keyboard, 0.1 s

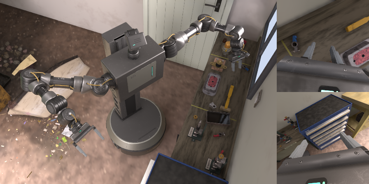R -278 1226 463, 64 53 -56, -69 6 -72, 110. L 685 1479 1156, 18 90 -39, -90 -1 -43, 49. Base. Camera 1560, -3 84 54, 100 4 0

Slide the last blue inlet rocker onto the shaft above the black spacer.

L> d15 f2 w18 q1
